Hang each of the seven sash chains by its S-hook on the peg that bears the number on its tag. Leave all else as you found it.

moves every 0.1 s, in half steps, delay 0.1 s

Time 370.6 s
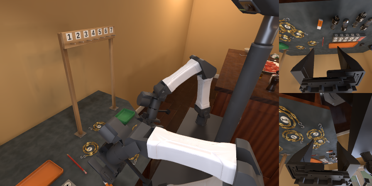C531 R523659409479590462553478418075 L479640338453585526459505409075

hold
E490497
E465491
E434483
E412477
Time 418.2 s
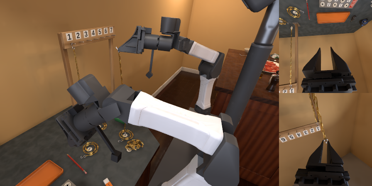C531 R479545410400497507494469405013 L450604339431568524467500406032

hold
hold
hold
hold
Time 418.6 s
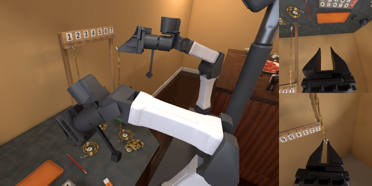C531 R479545410400497507494469405013 L450604339431568524467500406032

hold
hold
hold
hold
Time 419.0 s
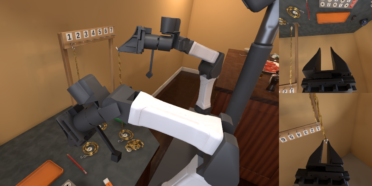C531 R479545410400497507494469405013 L450604339431568524467500406032

hold
hold
hold
hold
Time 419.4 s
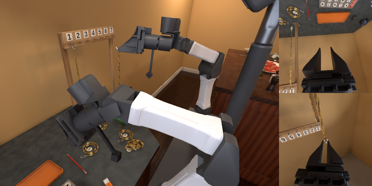C531 R479545410400497507494469405013 L450604339431568524467500406032

hold
hold
hold
hold
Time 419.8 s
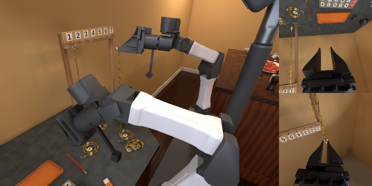C531 R479545410400497507494469405013 L450604339431568524467500406032

hold
hold
R501494509498502504500
R502494524497506506500
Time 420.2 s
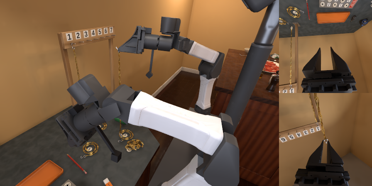C531 R479545410400497507494469405013 L450604339431568524467500406032

R504494544495512507500
R505490569494518510500
R506486595495524515500
R509486615494528517500
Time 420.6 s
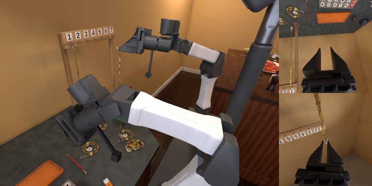C531 R479546417401494514488467406013 L450604339431568524467500406032

R511486627493532520500
R511486632493534520500
R510488633495534519500
R508488634496534521500
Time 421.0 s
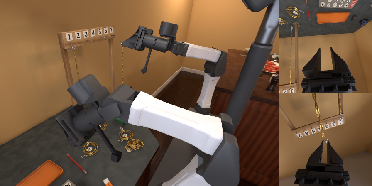C531 R480545444409485538471461413013 L450604339431568524467500406032

R508490629498534520500
R506490623498532520500
R499488611498526517500
R491492593499520514500
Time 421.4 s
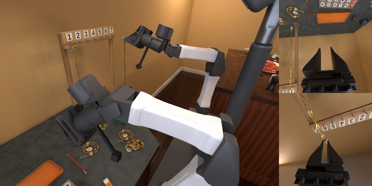C531 R480545469422476557457456422013 L450604339431568524467500406032

R482498568499514510500
R479500547500508507500
R482496529499504505500
R486492515
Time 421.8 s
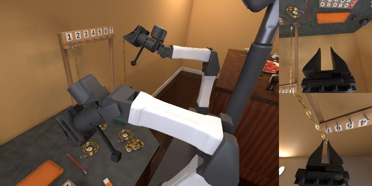C531 R478546481428473564452453426013 L450604339431568524467500406032

hold
hold
hold
hold
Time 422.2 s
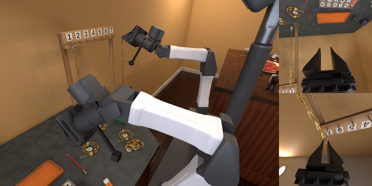C531 R476546483428473564452453426013 L450604339431568524467500406032

R501492502
hold
R500492500
hold
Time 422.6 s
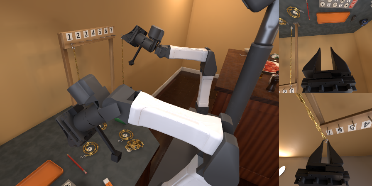C531 R476546483428473564452453426013 L450604339431568524467500406032

hold
hold
hold
hold
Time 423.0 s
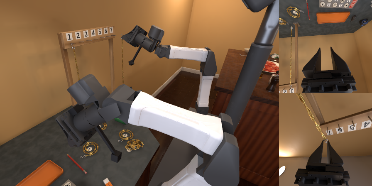C531 R476546483428473564451453426013 L450604339431568524467500406032

hold
hold
hold
hold
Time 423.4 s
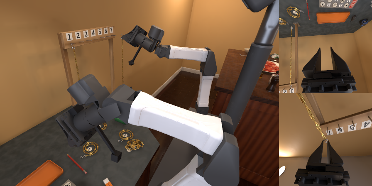C531 R476546483428473564451453426013 L450604339431568524467500406032

hold
hold
R492494507
R484496512500502504500
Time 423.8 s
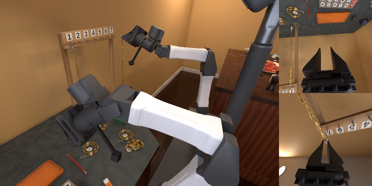C531 R476546483428473564451453426013 L450604339431568524467500406032

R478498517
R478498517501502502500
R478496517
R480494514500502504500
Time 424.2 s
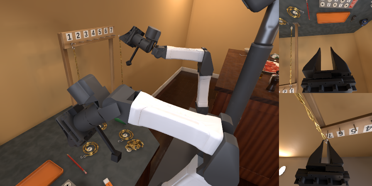C531 R472547486429473565450453427013 L450604339431568524467500406032

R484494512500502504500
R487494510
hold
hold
